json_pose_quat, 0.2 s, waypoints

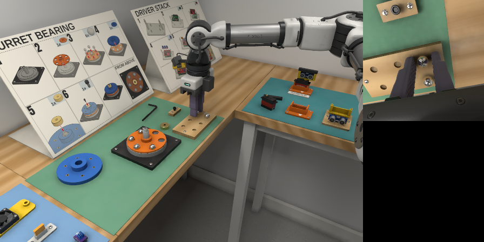R 695 -199 25, 0 0 -100, 4 -100 0, 24. Base. Camera 311 434 453, 48 -69 -53, -82 -57 0
{"arm": {"position": [0.695, -0.199, 0.025], "rotation": [0.002, 1.000, 0.022, 0.002], "gripper": 0.024}, "base": [0.000, 0.000, 0.000]}

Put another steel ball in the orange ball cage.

{"arm": {"gripper": 0.003}}
